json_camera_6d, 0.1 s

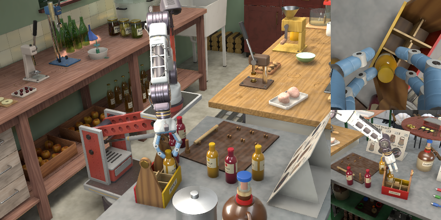R 13 178 1766, 13 98 15, -99 14 -9, 31, tips 18 -24 146, 18 22 146, -18 22 146, -18 -23 146. Base. Camera 1110, -8 -89 -44
{"arm": {"position": [0.013, 0.178, 1.766], "rotation": [0.107, 0.132, -0.985, -0.986, 0.140, -0.089], "gripper": 0.031, "thumb": [0.018, -0.024, 0.146], "index": [0.018, 0.022, 0.146], "middle": [-0.018, 0.022, 0.146], "ring": [-0.018, -0.023, 0.146]}, "base": [0.000, 0.000, 0.000]}

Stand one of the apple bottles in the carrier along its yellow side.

{"arm": {"position": [0.013, 0.178, 1.767], "rotation": [0.108, 0.133, -0.985, -0.986, 0.140, -0.089], "gripper": 0.036, "thumb": [0.018, -0.025, 0.146], "index": [0.018, 0.025, 0.146], "middle": [-0.018, 0.026, 0.147], "ring": [-0.018, -0.026, 0.147]}, "base": [0.000, 0.000, 0.000]}
